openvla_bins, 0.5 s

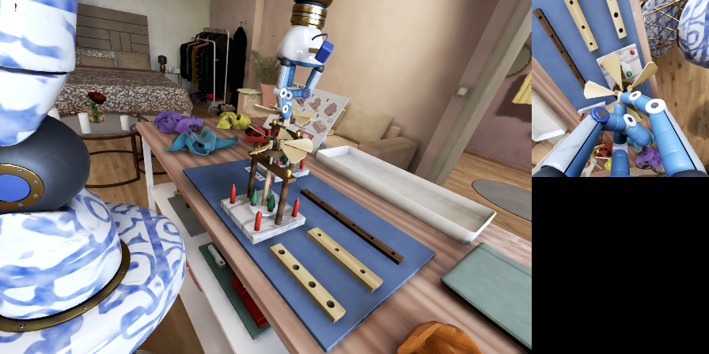R 49 -135 494, -15 87 47, -95 -25 16, 14, tips 0 27 99, 8 4 147, -8 4 147. Base. Camera 408, 14 -87 -47

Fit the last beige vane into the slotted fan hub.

98 147 159 137 74 99 22 128 128 128 128 128 128 128 128 128 128 128 128
